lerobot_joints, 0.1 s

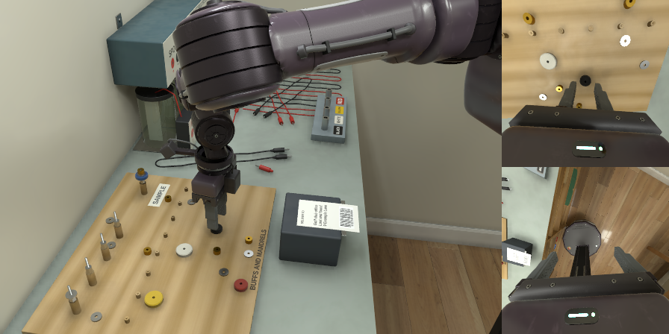R joints 157 23 -123 137 -43 40 -157, 299 -67 323, 0 0 -100, 0 -100 0, 110. L joints 88 102 -118 110 -61 -9 149, 272 488 48, 0 0 -100, 81 -58 0, 34. Torso joints 830. Base. Camera -377 631 635, 78 -25 -58, -30 -95 1
{"right_j1.pos": 156.9, "right_j2.pos": 22.7, "right_j3.pos": -123.0, "right_j4.pos": 136.8, "right_j5.pos": -42.9, "right_j6.pos": 39.9, "right_j7.pos": -157.0, "right_grip.pos": 100, "left_j1.pos": 87.7, "left_j2.pos": 102.3, "left_j3.pos": -118.2, "left_j4.pos": 109.6, "left_j5.pos": -60.7, "left_j6.pos": -9.3, "left_j7.pos": 149.0, "left_grip.pos": 31, "t1.pos": 829.8, "forward.pos": 0.0, "left.pos": 0.0, "turn_left.pos": 0.0}

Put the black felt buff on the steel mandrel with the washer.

{"right_j1.pos": 156.9, "right_j2.pos": 22.6, "right_j3.pos": -123.0, "right_j4.pos": 136.8, "right_j5.pos": -42.9, "right_j6.pos": 39.9, "right_j7.pos": -157.0, "right_grip.pos": 100, "left_j1.pos": 87.5, "left_j2.pos": 102.0, "left_j3.pos": -118.6, "left_j4.pos": 109.3, "left_j5.pos": -60.1, "left_j6.pos": -9.3, "left_j7.pos": 149.0, "left_grip.pos": 31, "t1.pos": 829.8, "forward.pos": 0.1, "left.pos": 0.0, "turn_left.pos": 0.0}
